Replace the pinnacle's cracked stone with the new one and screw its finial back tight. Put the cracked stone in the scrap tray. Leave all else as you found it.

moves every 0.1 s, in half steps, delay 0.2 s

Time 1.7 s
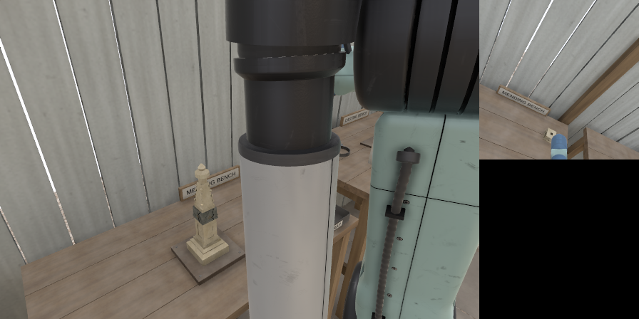C528 R532530407434508574574497567142t500418647i571541647m429541647e528504290

hold
B500498501
B501494503
B502489507
B502484510
B503479513
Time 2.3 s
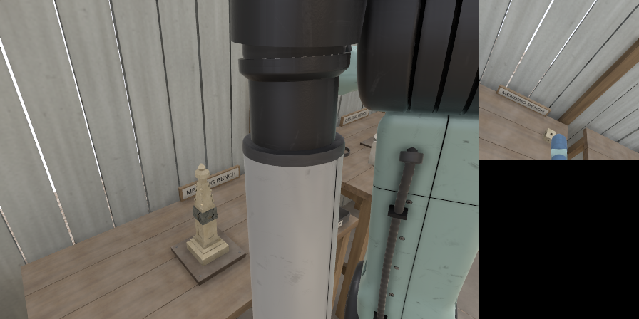C528 R533530407433508574574496567142t500418647i571541647m429541647e529504291

B504474515
B504470517
B505468519
B505466521
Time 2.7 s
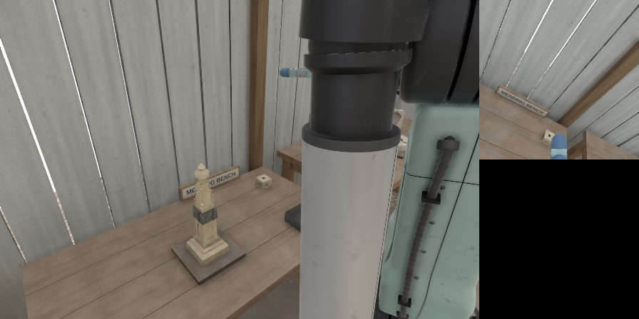C528 R537530413430508571571496570142t500418647i571541647m429541647e537504295

B505465521
B505464521
B506465521
B506466520
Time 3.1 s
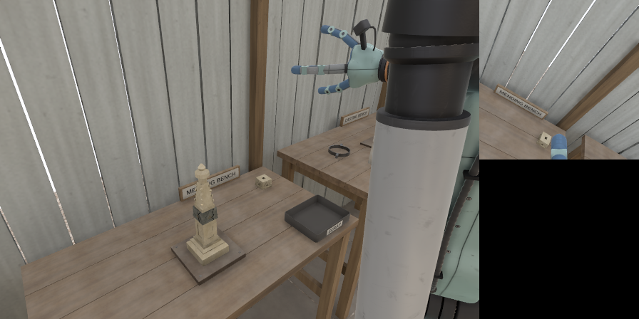C528 R543530421426508567567497574142t500418647i571541647m429541647e550504303

B505468519
B504472517
B503477515
B503481512
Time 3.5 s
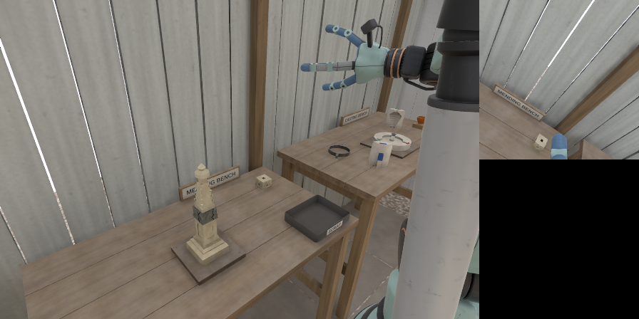C528 R549530429422508562562497578142t500418647i571541647m429541647e563504312

B502485509
B501491505
B500496502
hold
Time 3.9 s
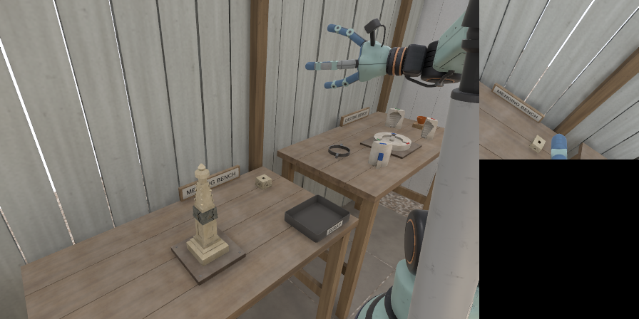C528 R552530434420508559559497581142t500418647i571541647m429541647e571504318

hold
hold
hold
R484508500497500495500t500511500i491495500m509495500
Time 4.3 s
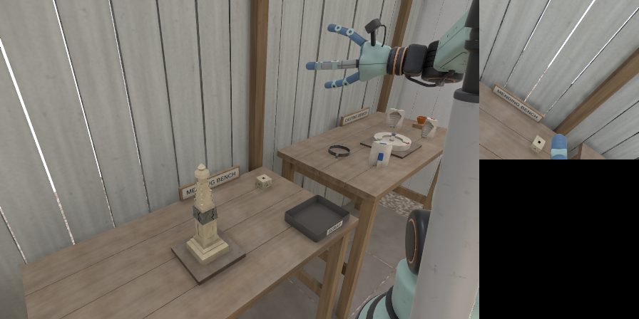C528 R552530433420508559559496581142t500418647i571541647m429541647e572504318

R464518496494498490500t500512500i490494500m510494500
R441528494490498485500t500511500i491495500m509495500
R427538494483498479500t500507499i491495499m509495499
R423540493480496474500t500506500i491495500m509495500
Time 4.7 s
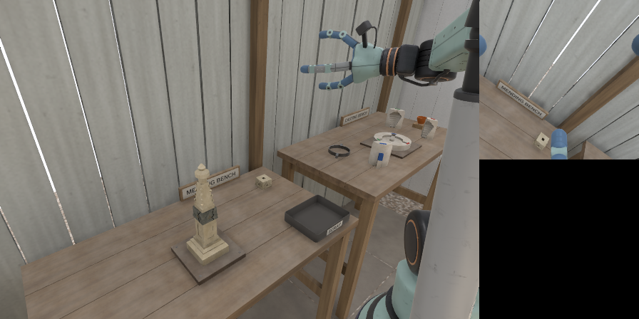C528 R546533433420513558558496581126t500429647i562536647m438536647e573504316

R425538494479496471500t500505500i491495500m509495500
R429536495477496469500t500506500i490494500m510494500
R433534494479496469500t500507500i490494500m510494500
R437532495481496472500t500508500i490494500m510494500
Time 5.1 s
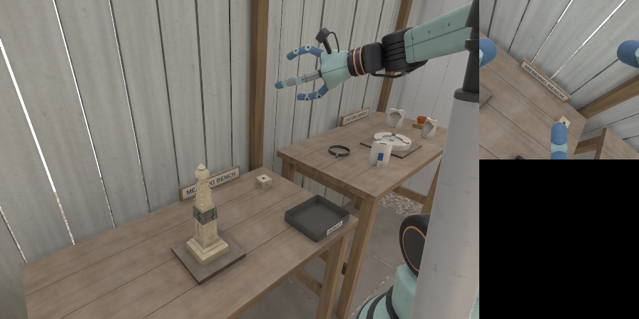C528 R530542432423537553556497583106t500436647i552530647m448530647e584503313

R439530496481496472500t500508500i490494500m510494500
R441530496481496472500t500508500i491495500m509495500
R441530496481496472500t500508500i496498500m504498500
R441532496481494472500t500508500i497498500m503498500
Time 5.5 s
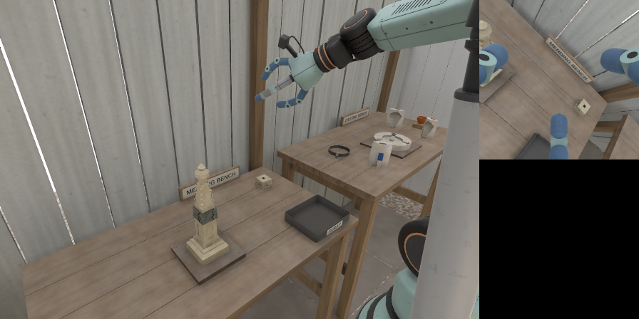C528 R516549430433560544552497585080t500446647i539523647m461523647e592501322

R441534496481494470500t500502500i495497499m505497499
R439534496481496470500t500511498i483490495m517490495
R437534495481496470500t500505500i500500499m500500499
R437536495481496470500t500502500i503502501m497502501
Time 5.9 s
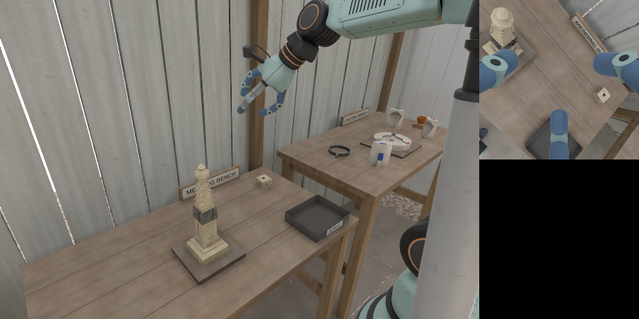C528 R503557429447578532549497587066t500454647i534519646m466519646e589500338

R435538495482494468500t500500501i508505502m492505502
R434540492484494469500
R432542492483496470500t500501500
R431546487483496470500
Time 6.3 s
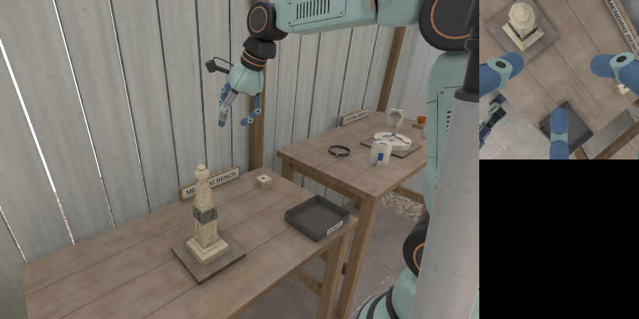C528 R490565427467592519545498589063t500459647i534519646m466519646e576502354

R428552484485496471500
R427554480485496473500
R433552479486496475500
R456544488490498483500
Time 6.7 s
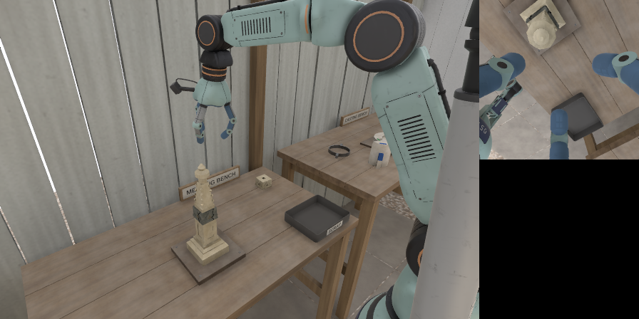C528 R473577423491599505542499591064t500459647i534520646m465520646e549515371

R479536494494498492500
R496520499497498497500
R500506500
hold
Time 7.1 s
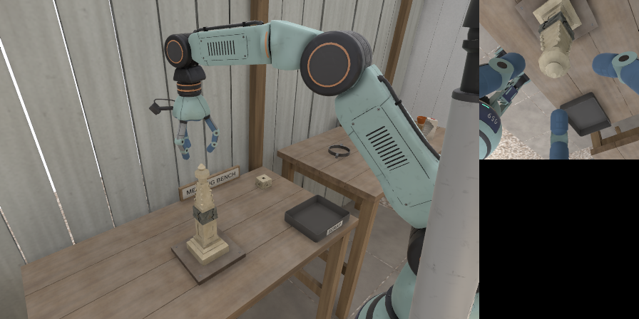C528 R467585421500600500541500591064t500459647i534520646m465520646e540522374

hold
R504512499t500505500i496498500m504498500
R511528497
R518540495t500505500i496498500m504498500
R521546493t500501500i500499500m500499500
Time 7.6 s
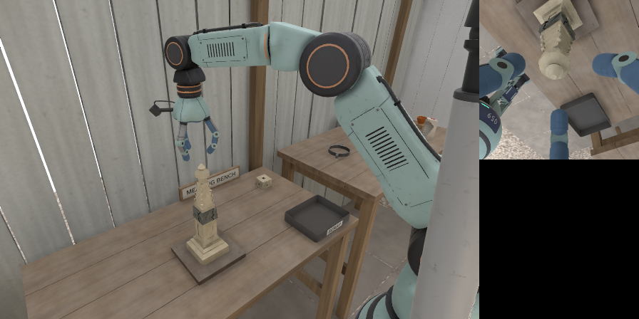C528 R467586421500600500540500591063t500460647i534520646m466520646e540522375

R514546495t500508498i491494498m509494498
R505546497t500502500i498499500m502499500
R500536500t500509498i490494497m510494497
R500526500t500498501i502501501m498501501
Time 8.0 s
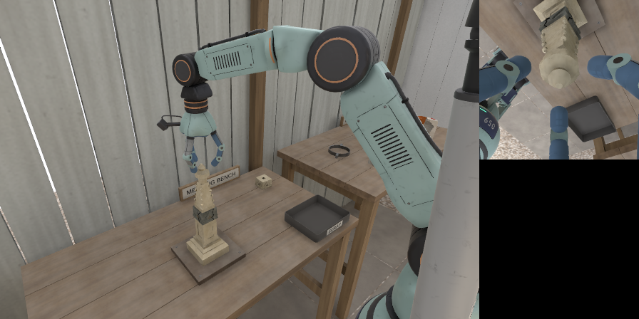C528 R471595420500600500540500591052t500466646i530517646m470517646e542520374

R500512500
R500504500i505503502
hold
Ri501501500
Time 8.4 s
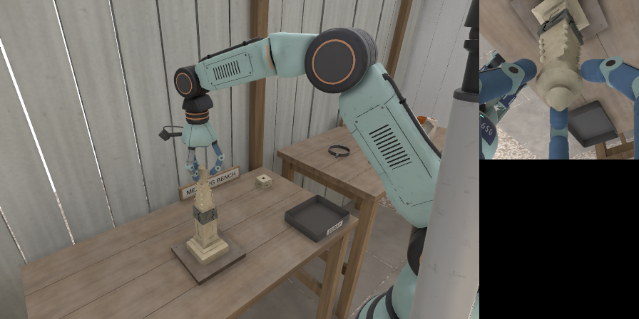C528 R471601420500600500540500591046t500469646i527515646m473515646e542521374

Rt500505500i496498500m504498500
hold
Rt500505500i496498500m504498500
Rt500505500i496497500m504498500
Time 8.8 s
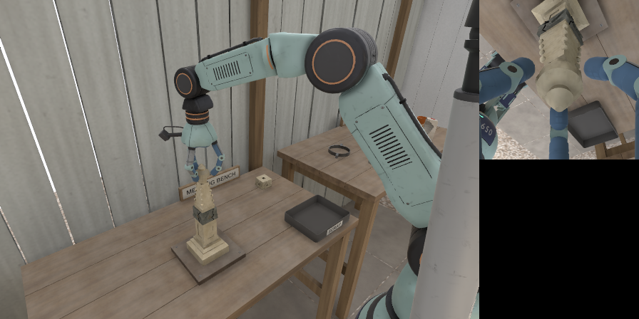C528 R471602420500600500540500591046t500470647i527516647m473515646e542521374

Rt500505500i496497500m504498500
Rt500505500i496497500m504498500
Rt500504498i494497498m505497498
Rt500512494i484491492m515491492
Rt500520490i475486485m524486486
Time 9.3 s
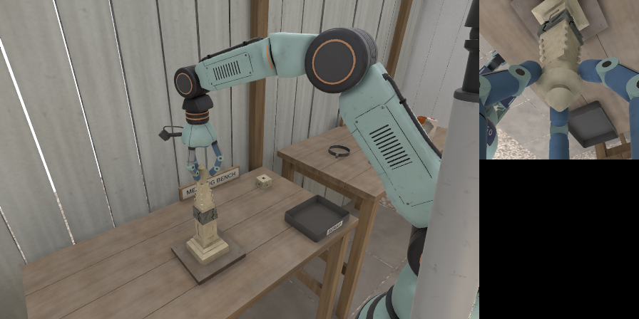C528 R471601420500600500540500591037t500475647i524513647m477513647e542521374

Rt500521490i474485484m526485485
R500498500500494500500i475485485
R500498500500458500500
R500498500499418502500
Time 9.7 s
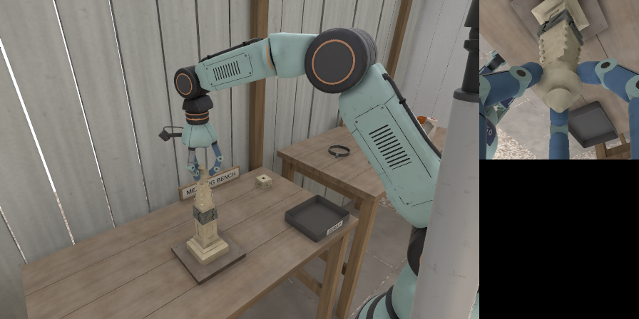C528 R471602420500600500540500592033t500476646i522513646m478512646e542521374

R500498500499400502500
R500498500499396502500
R500498500499396502500
R500498500499398502500
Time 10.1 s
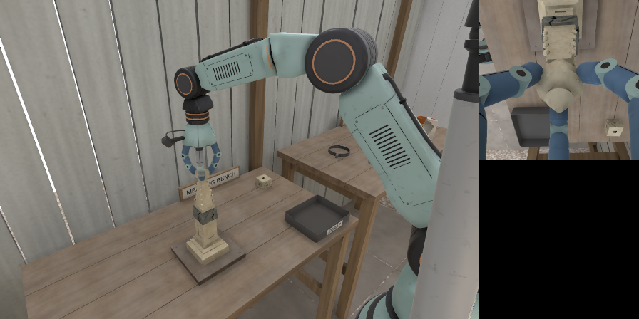C528 R471602420500600500480500598033t500476646i522513646m478512646e542521374

R500498500499396502500
R498498499499396502500
R498498499500396500500
R498498499500396500500
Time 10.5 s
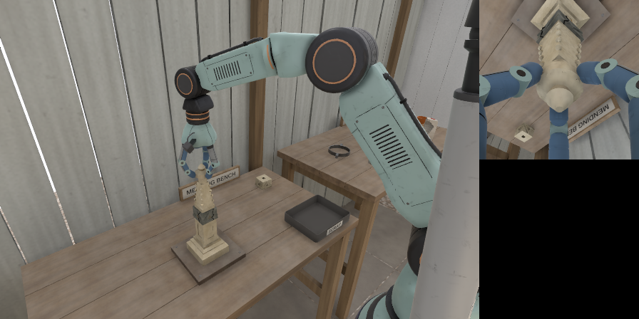C528 R471602420500600500417500556033t500476646i522513646m478512646e542521374

R500498500498396501500
R500498500498394501500
R498498499499396502500
R499498498499396502500
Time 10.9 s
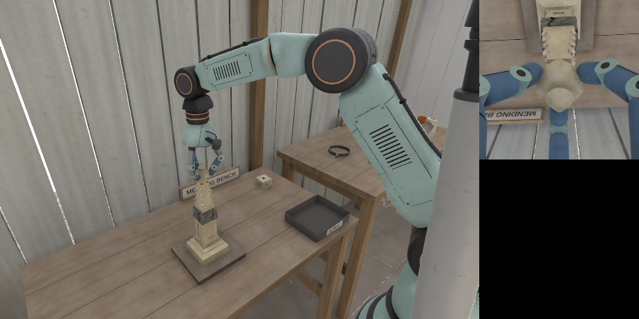C528 R471602420500600500402500480033t500476646i522513646m478512646e542521374

R501498498499396502500
R501498498498396501500
R501498498498396499500
R501498498500396500500
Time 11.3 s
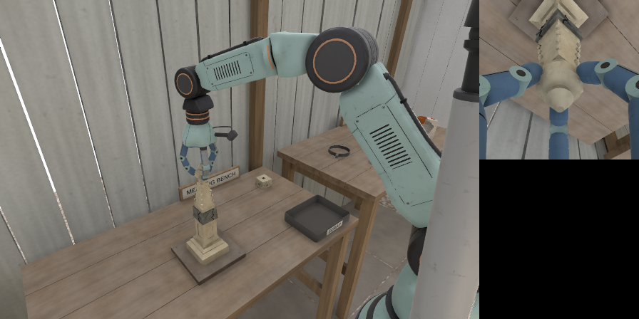C528 R471602420500600500445500417033t500476646i522513646m478512646e542520374

R501498498499396502500
R501498498498396501500
R501498498498396499500
R501498498500404500500
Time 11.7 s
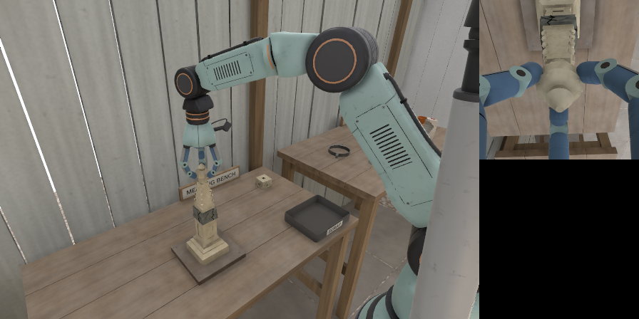C528 R471601420499600500520500402033t500476646i522513646m478512646e542520374

R501498498500438500500
R501498498498478499500i476484486m525486486
hold
hold
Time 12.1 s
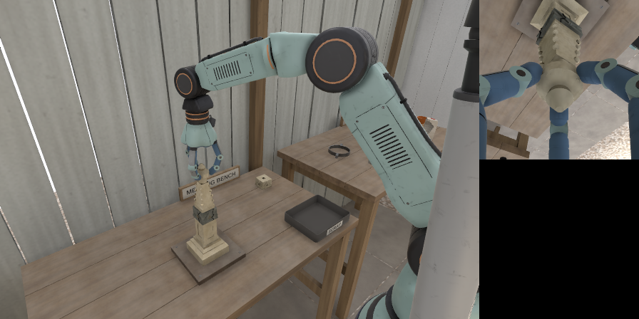C528 R471601420500600500569500428033t500476646i522513646m479512646e542521374

R501498498500502500500t500516493i481488490m519489490
Rt500505498i493496497m507496497
Rt500499500i501501500m499500500
R500498500500510500500t500497500i502502500m497501500
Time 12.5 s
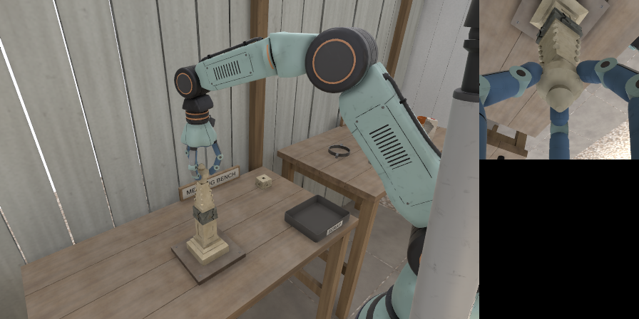C528 R471601420500600500569500428034t500475646i522512646m479513646e542521374

R500498500501548498500t500496500i503502500m496502500
R500500500501588498500
R500500500501606498500
R502500501501610498500t500499500i501501500
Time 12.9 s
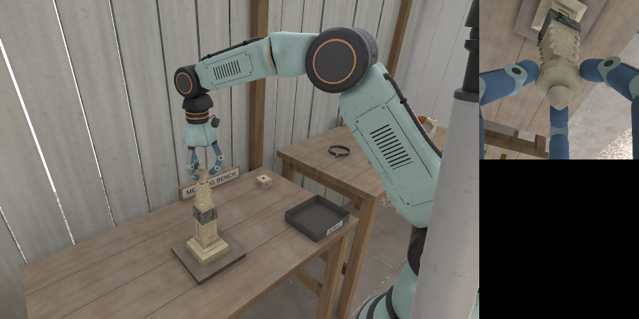C528 R471601420500600500550500413041t500471646i525514646m475514646e542521374

R502500501500610500500t500499500i501501500m499501500
R500500500500610500500t500498500m499501500
R500500500501610498500
R500500500501610498500
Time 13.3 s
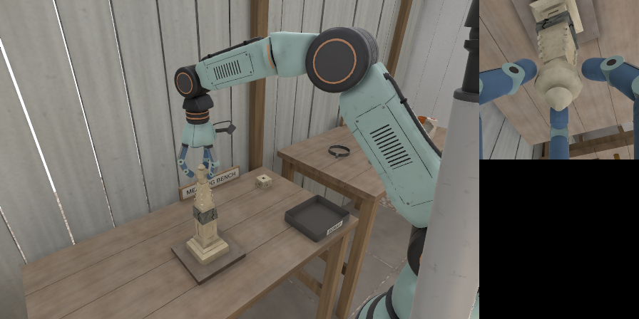C528 R471601420500600500470500405045t500470646i527515646m474515646e542520374

R500500500501610498500m499500500
R500500500501610498500
R500500500500610500500
R500500500500610500500
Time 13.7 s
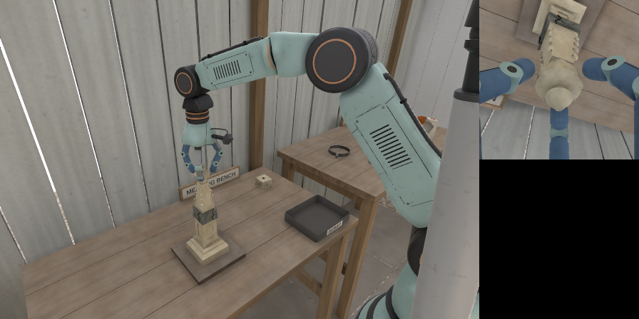C528 R471601420500600500409500459047t500468646i527515646m473516646e542521374

R500500500501610498500
R500500500501608498500
R499500502501608498500
R499500502500610500500
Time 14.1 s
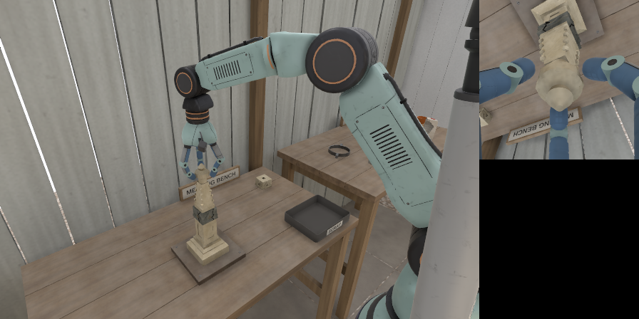C528 R471601420500600500408500539047t500468646i527515646m473516646e542521374

R500500500500610500500
R500500500501610498500
R500500500501610498500
R500500500502610499500
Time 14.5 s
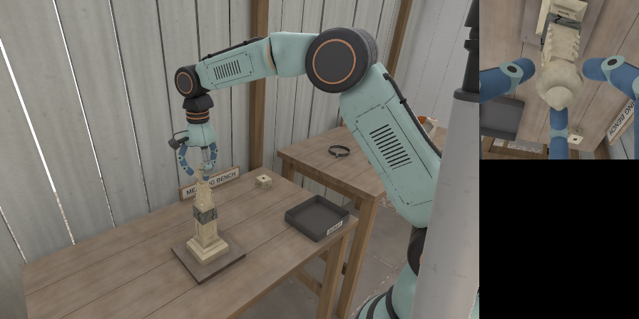C528 R471601420500600500467500595047t500468646i527515646m473516646e542521374

R502500501502608499500
R500500500500610500500
R500500500500612500500
R500500500501610498500
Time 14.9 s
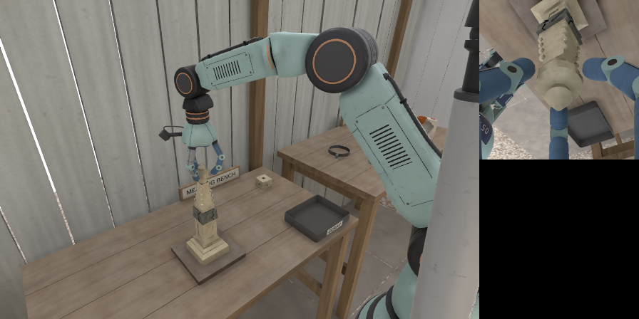C528 R471601420500600500548500588047t500468646i527515646m473516646e542521374

R500500500501608498500
R500500500501608498500
R500500500501610498500
R500500500501602498500
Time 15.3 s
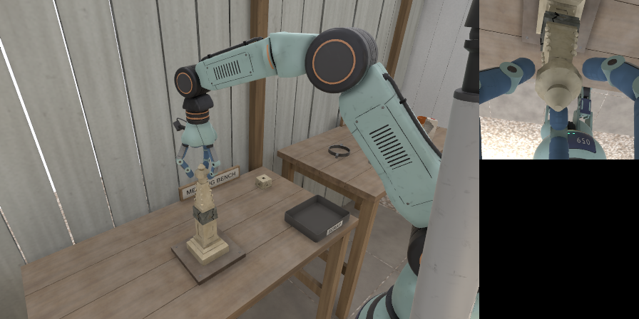C528 R471601420500600500597500523047t500468646i527515646m473516646e542521374

R500500500502564501500
R500500500502522501500
hold
hold
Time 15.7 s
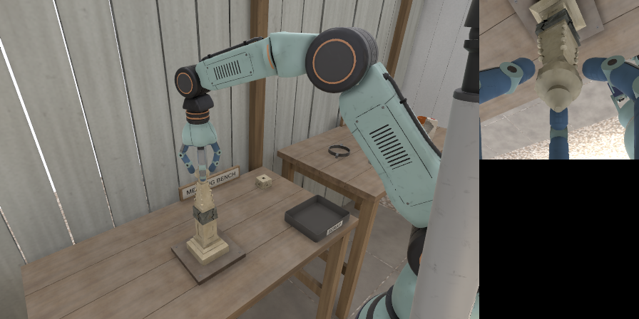C528 R471601420500600500594500465047t500468646i527515646m473516646e542521374

Rt500504500i496498500m504498500
hold
Rt500504500i496498500
Rt500504500i496498500m503498500
Rt500504500i496498500m503498500
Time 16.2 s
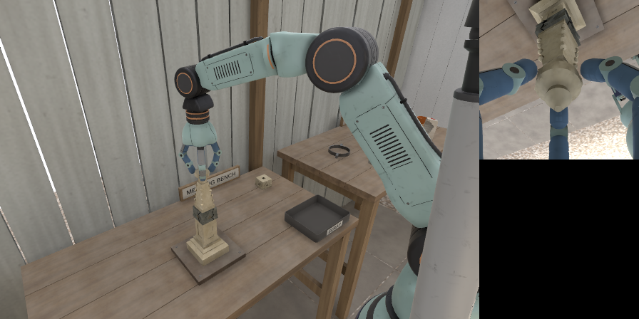C528 R471601420500600500594500465041t500471646i525514646m475514646e542521374

Rt500499500i499499500m499500500
Rt500507497i490494496m509495496
Rt500516494i481489490m519489491
R500500500500492500500t500516494i481489490m520489491
R500498500500454500500t500514494i482490491m518490492
R501498498498412501500t500514494
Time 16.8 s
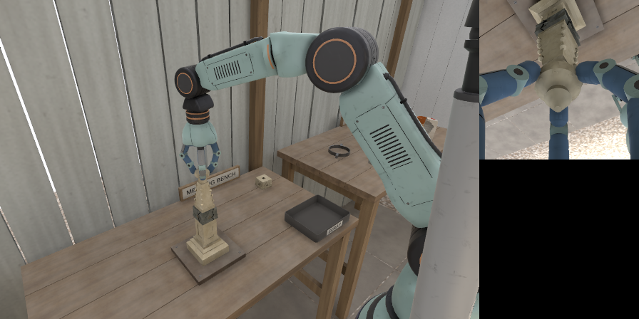C528 R471601420500600500594500465035t500474646i521512646m478513646e542521374

R501498498498394501500i482489490m518490491
R501498498499392502500t500517492i479488488m521488489
R501498498499390502500t500519491i477487486m523487487
R502498499499388502500t500520491i475486485m525486486
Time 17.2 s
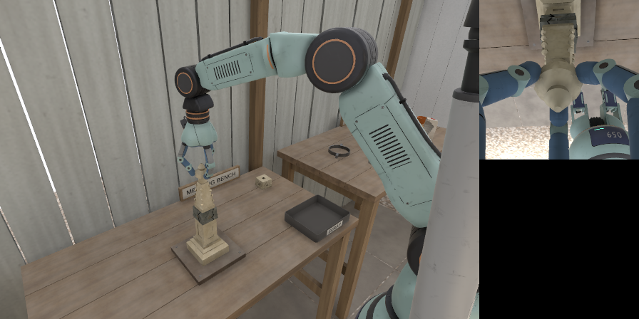C528 R471601420500600500598500519034t500474646i521512646m478512646e542521374

R502498499499390502500
R502498499500390500500m524486486
R502498499500390500500
R502498499499390502500
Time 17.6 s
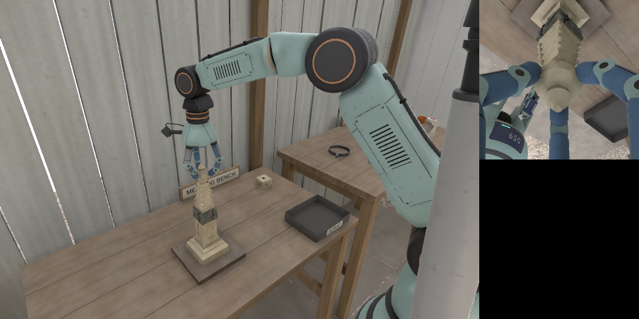C528 R471601420500600500552500585033t500475646i521512646m479513646e542521374

R502498499498390501500
R502498501498390499500
R504498501500388500500
R504498501499390502500
